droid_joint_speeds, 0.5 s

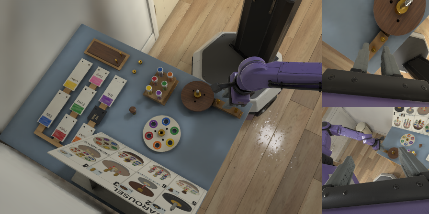R joints 144 63 85 122 121 70 -5, 356 -66 583, 24 75 -61, 83 -49 -27, 94. L joints 79 72 69 126 46 62 3, 404 232 73, 19 -18 -96, -66 -75 0, 28. Torso joints 809. Camera 775 456 1137, -17 -31 -93, -75 66 -9

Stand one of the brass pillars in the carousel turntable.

[0.00, 0.00, 0.00, 0.00, 0.00, 0.00, 0.00, 0.00, -0.04, -0.04, -0.02, -0.06, -0.02, -0.06, 0.03, 0.70, 0.000]
